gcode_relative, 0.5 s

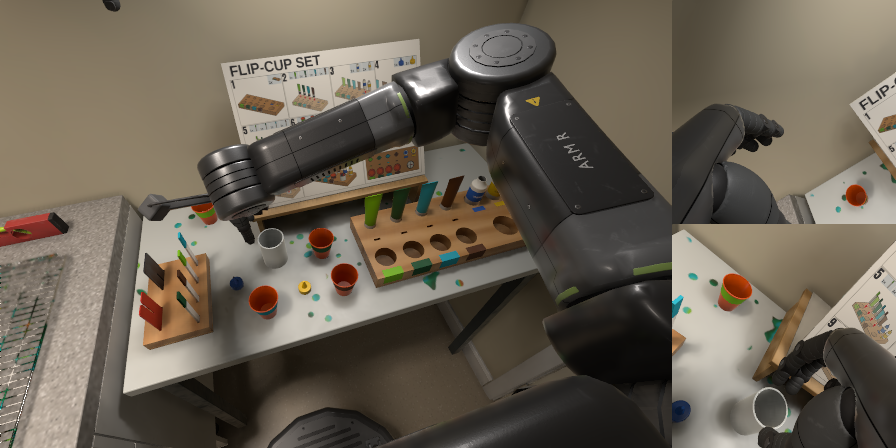R 459 27 176, -1 0 -100, 100 3 -1, 38, tips 15 21 124, 24 73 125, 6 74 125, -10 40 66, -22 39 60. L 582 93 514, 0 0 -100, -100 0 0, 96, tips 15 12 123, 21 -106 124, 4 -106 125, -13 -107 122, -28 -104 102. Base. Head -17 50. Camera 71 -22 617, 61 -19 -77, -29 -96 0

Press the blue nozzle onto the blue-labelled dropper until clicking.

T1 G91 G1 X-4.1 Y49.9 Z-83.2 A0.0 B0.0 C0.0 S37.7
T2 G91 G1 X-0.1 Y1.1 Z0.0 A-0.1 B0.0 C0.0 S96.0
